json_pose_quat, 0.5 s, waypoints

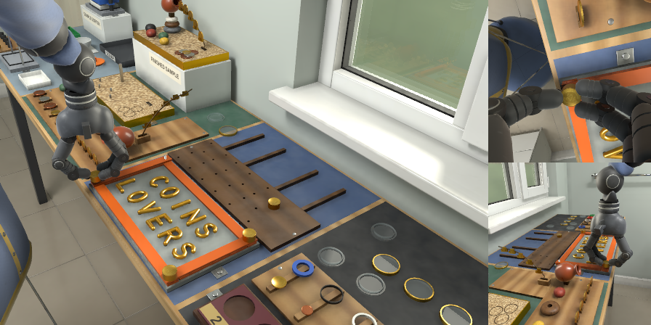R 330 183 25, -1 0 -100, 96 29 0, 14, tips 0 -19 158, 15 16 160, -15 17 160. Base. Camera 596 -680 623, 6 83 -55, 100 -6 2
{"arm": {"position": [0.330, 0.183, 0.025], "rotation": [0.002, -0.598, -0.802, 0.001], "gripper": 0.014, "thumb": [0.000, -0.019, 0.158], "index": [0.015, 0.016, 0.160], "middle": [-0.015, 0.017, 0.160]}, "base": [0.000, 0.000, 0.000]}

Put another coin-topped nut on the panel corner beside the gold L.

{"arm": {"position": [0.329, 0.183, 0.019], "rotation": [0.000, -0.665, -0.746, 0.003], "gripper": 0.000, "thumb": [0.000, -0.011, 0.154], "index": [0.015, 0.008, 0.156], "middle": [-0.015, 0.006, 0.154]}}
